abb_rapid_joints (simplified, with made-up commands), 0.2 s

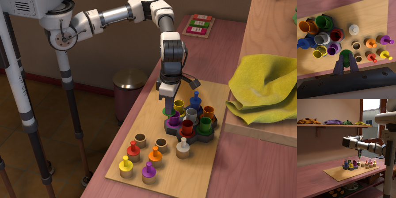R joints -43 98 86 111 81 91 111, 691 -108 165, 0 0 -100, 1 -100 0, 16. Torso joints 662. Base. Camera 895 -938 888, -25 74 -62, 95 32 0
MoveAbsJ [-42.5,98.4,85.9,110.6,80.8,90.6,111.2], v10, fine, tool0;
g_MoveTo 16.5;
Set_torso [662.4];
Set_base [0.0,0.0,0.0];

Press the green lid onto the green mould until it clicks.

MoveAbsJ [-42.0,97.9,86.9,101.3,81.9,91.3,120.1], v300, fine, tool0;
g_MoveTo 13.8;
Set_base [-0.1,0.0,0.0];
